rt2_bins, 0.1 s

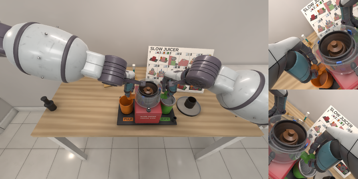R 600 -177 183, 0 0 -100, 98 18 0, 11, tips 22 41 153, 34 76 155, 9 69 154. L 600 28 183, -1 0 -100, -99 17 1, 12, tips 21 -41 153, 34 -76 154, 9 -72 154. Base. Head 0 48. Camera 204 0 642, 67 0 -74, 0 -100 0

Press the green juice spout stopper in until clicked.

0 128 128 128 128 128 128 255 128 127 128 128 129 128 128 128 128 128 128 128 128 128 128 255 128 128 128 128 128 128 128 128 128 128 128 128 128 128
